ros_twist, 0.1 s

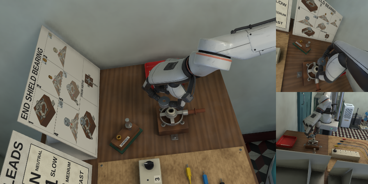R 797 3 97, 3 -1 -100, 88 -47 3, 17, tips 25 41 154, 25 93 156, 9 64 89, -14 61 79, -31 59 72. Base. Camera 736 563 835, 16 -63 -76, -99 -8 -14

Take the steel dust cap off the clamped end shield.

twist: {linear: {x: 0.225, y: -0.047, z: -0.100}, angular: {x: 0.00, y: 0.00, z: 0.00}}
gripper: {position: 0.001}
thumb: {thumb_x: 0.002, thumb_y: -0.011, thumb_z: 0.001}
index: {index_x: -0.007, index_y: 0.011, index_z: 0.003}
middle: {middle_x: 0.000, middle_y: 0.000, middle_z: 0.000}
ring: {ring_x: 0.000, ring_y: 0.000, ring_z: 0.000}
little: {little_x: 0.000, little_y: 0.000, little_z: 0.000}
cmd_vel: {linear: {x: 0.000, y: 0.000}, angular: {z: 0.00}}
